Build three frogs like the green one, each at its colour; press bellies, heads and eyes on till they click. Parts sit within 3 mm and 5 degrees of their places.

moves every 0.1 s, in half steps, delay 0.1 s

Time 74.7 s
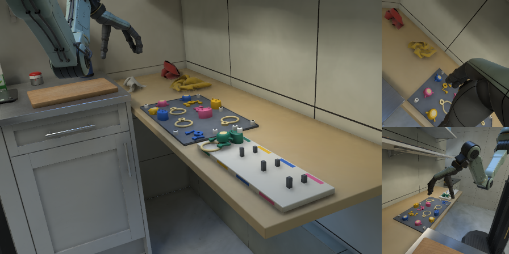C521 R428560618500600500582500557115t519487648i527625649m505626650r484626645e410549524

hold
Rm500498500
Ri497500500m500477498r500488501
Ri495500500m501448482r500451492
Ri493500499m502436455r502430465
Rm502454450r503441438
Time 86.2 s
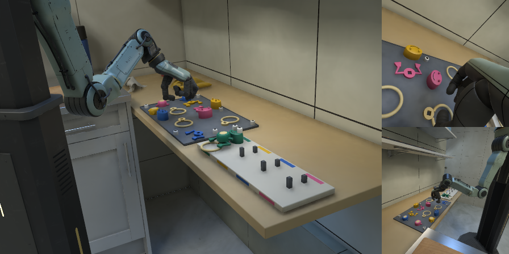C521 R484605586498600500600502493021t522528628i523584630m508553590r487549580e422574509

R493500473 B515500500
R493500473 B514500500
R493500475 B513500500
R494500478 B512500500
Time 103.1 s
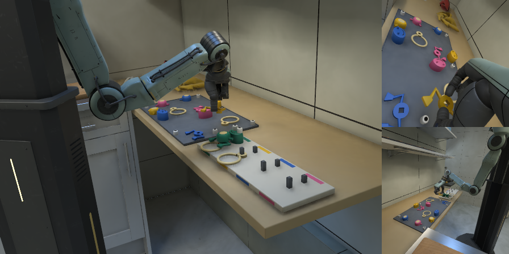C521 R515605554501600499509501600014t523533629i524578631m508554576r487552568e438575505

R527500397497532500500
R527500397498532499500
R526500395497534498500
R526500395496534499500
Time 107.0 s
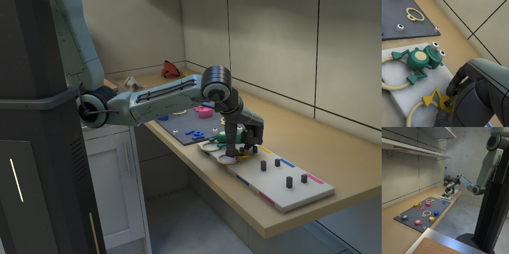C521 R530620495499600496567504574022t523527629i522585631m508552580r487550571e433576494

R500484500m500501505r500498505
R500472500m500501504r500498505
R500462500
R500460500
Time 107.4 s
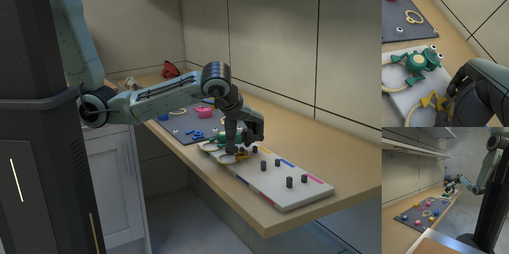C521 R530616495499600496567504574023t523527629i522585631m508552588r487549578e434576494

R500468500
R500482500
hold
R500498500
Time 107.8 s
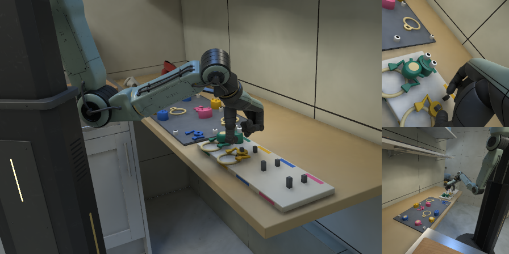C521 R530609494499600496567504574023t523527629i522585631m508552590r487548580e435576494

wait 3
Ri500500501
Rt500496507i498507509
Rt500483517i497521517
Rt500470518i497533515
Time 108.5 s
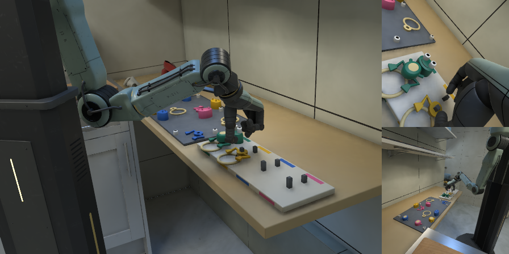C521 R531609494499600496567504574028t523524634i521590637m508552590r487548580e436576494

Rt498467510i500526508
hold
Rt498491499i501506499
Rt498496499i500504499
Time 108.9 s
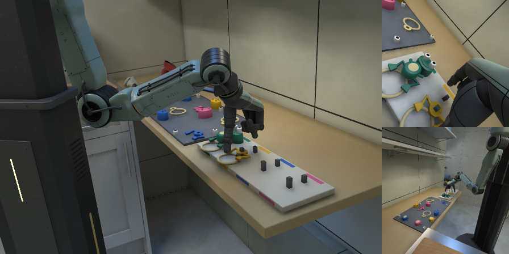C521 R531609494499600496567504574078t521490648i520621650m508552590r487548580e436576494

hold
R499498502t499506501i499494501
R495492507500498500500t500510501i500489501
R492482514502496501500t500513501i500489501
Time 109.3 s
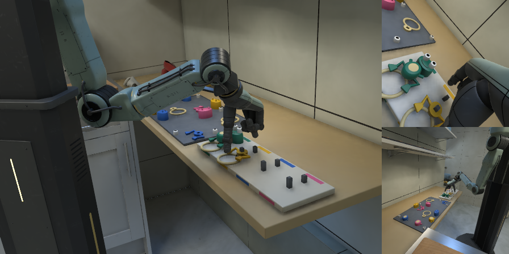C521 R530609495499600496567504574076t519491648i519620650m508552590r487548580e435576494

R480474535502492501500t500511500i500491500
R465470556500488500500t500511500i500491500
R452480574500484500500t500511500i500490500
R447494585502480501500t500511500i500490500
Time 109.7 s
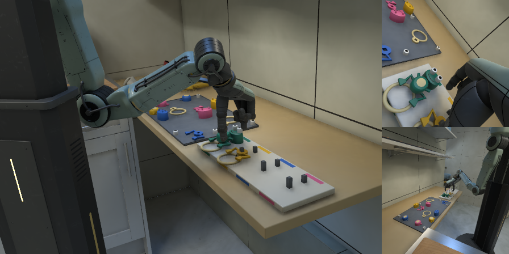C521 R525603504499600496562504579054t519506649i520607650m508552590r487548580e433576495

R446500589502478501500t500511500i500490500
R446500589502478501500t500503500i500494500
R444500588503480500500t500503500i500495500
R444500588503480500500t500498500i500499500
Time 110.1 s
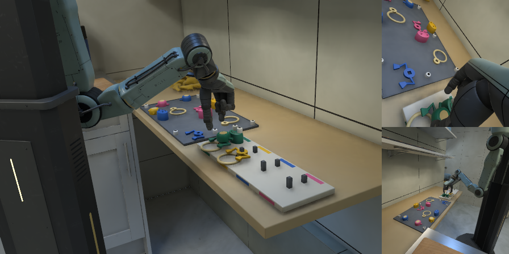C521 R512603524500600496548504588039t519516649i520596650m508552590r487548580e425578499

R443500590503478500500t500504500i500495500m500500499r500500499
R445502591503478502500t500501500i500499500m500500501r500501500
R446502589503480502500i500499500m500500501r500500501
R444502588504480501500t501507499i501492499m500500499r500500499
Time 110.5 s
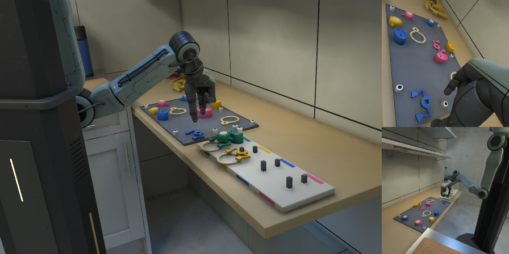C521 R501603541500600496535503594036t519518649i520593650m508552589r487548579e418578500

R444500588504480501500t500501500i500499500m500500499r500499500
R445498591503478500500i500501500
R445500591502478501500m500500501r500500501
R446502589503480502500
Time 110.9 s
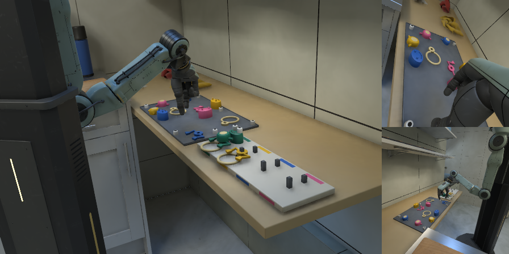C521 R487603564501600497517503598033t519520649i520592650m508552589r487548579e415578500

R446500589504480501500
R446500589504478501500
R445500591503478502500
R446500592503480502500
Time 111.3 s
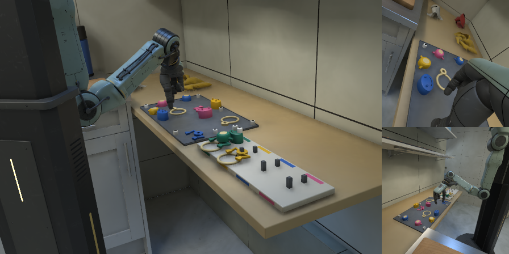C521 R475603583501600498501502600034t519519649i520593650m508552590r487548580e418578502

R448500590503480502500
R446500589503480502500
R447504588504480501500
R452512581504482501500
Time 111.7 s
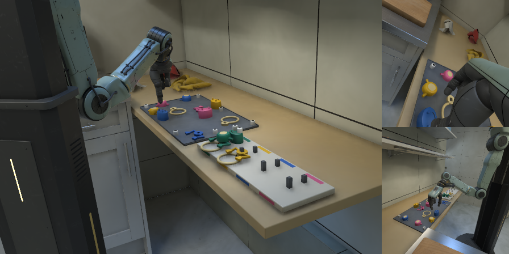C521 R463603603500600499486501599034t519519649i520593650m508552590r487548580e423577510

R464528560502486501500
R478542541502490501500
R490538520
R498524506
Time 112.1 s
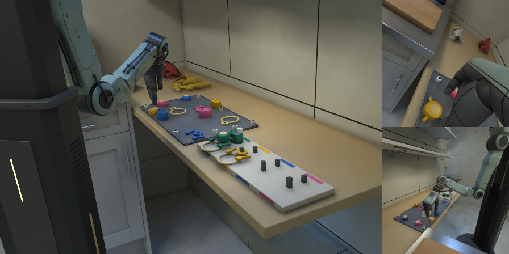C521 R455610615500600499476501597034t519519649i520593650m508552590r487548580e425576517

R500512500
hold
hold
hold
R500508500
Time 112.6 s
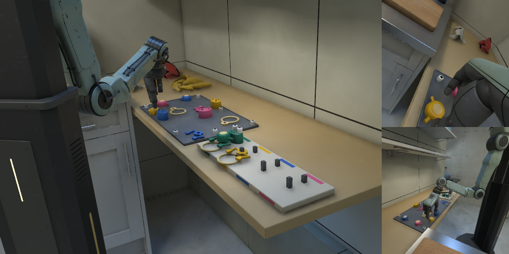C521 R455612615500600500476500597034t519519649i520593650m508552590r487548580e425576516

R500518500
R500526500
R500526500
R500520500
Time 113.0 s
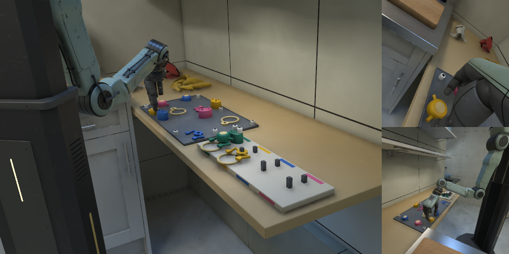C521 R455615615500600500476500597034t519519649i520593650m508552590r487548580e424576515

R500514500t500503500i499499500
R500508500t500506500i499496500
R500504500i500496500
Rt500505500i500495500
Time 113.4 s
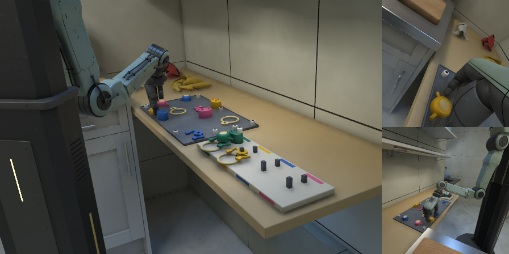C521 R455619615500600500476500597033t519520649i519592650m508552590r487548580e424576515

Rt500504500i500495500
Rt500504500
Rt500504500i500496500
Rt500504500i501496500
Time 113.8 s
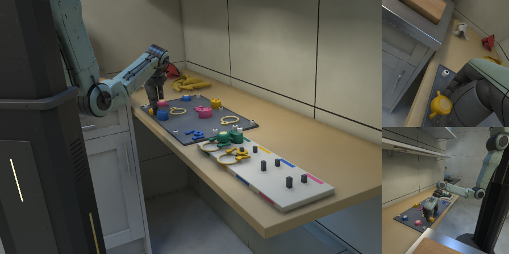C521 R455619615500600500476500597023t519527649i519586650m508552590r487548580e424576514

Rt500504500i501496500
Rt500505499i500495499
R500494500t501519495i502481495m500500497r500500497
R503484500500502500500t503532489i505469489m500499496r500500496
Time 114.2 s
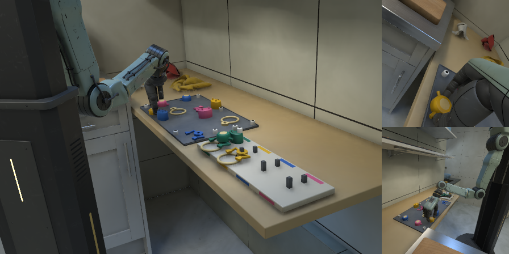C521 R455619615500600500476500597020t520529649i520584650m508552590r487548580e424576514

R513462489500512500500t504536487i506465487
R525444476500524500500t504536487i506464487m500500496r500500496
R542436459500540500500m500500496
R558436443500556500500m500500496r500500497
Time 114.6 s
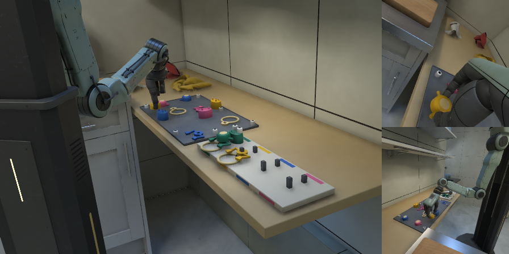C521 R457613614500600500483500599016t519532648i520583649m508551586r487548576e423577513

R568452433500564500500m500500496r500501497
R572472426498566499500
R575488423498568499500m500500496r500501497
R575498419498568499500
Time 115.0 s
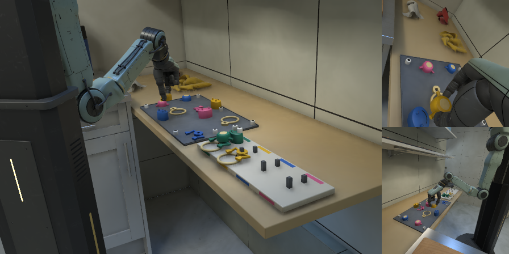C521 R472601599500600501532499595016t519532648i520582650m508552580r487549571e420578506

R576502414498568499500t505536487m500501497r500501497
R576502411498568499500
R575502406498568499500
R573502402496568499500m500501499r499502499
